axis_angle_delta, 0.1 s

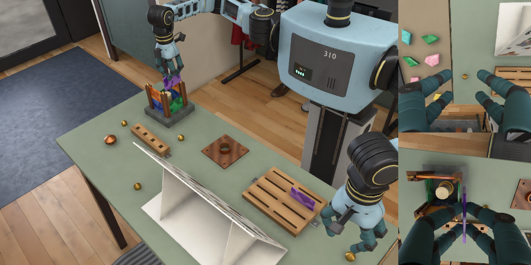R 308 -468 216, 0 1 -100, -11 99 1, 0, tips 18 -7 130, 19 7 131, -19 7 131, -19 -8 131. L 476 322 252, 0 0 -100, 0 -100 0, 34, tips 19 25 131, 19 -25 131, -19 -25 131, -19 25 131. Base. Camera 902 434 895, -45 -59 -67, -74 67 -10

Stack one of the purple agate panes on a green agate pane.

right position: -0.3 -1.8 -1.0; rotation: -0.22 0.06 -0.97 2.7; gripper: 0.0; thumb: 0.0 1.6 -0.9; index: 0.0 -2.4 -1.5; middle: 0.0 -2.5 -1.5; ring: 0.0 2.4 -1.4
left position: 0.0 0.0 0.0; thumb: 0.0 0.0 0.0; index: 0.0 0.0 0.0; middle: 0.0 0.0 0.0; ring: 0.0 0.1 0.0
base: 0.0 0.0 0.0
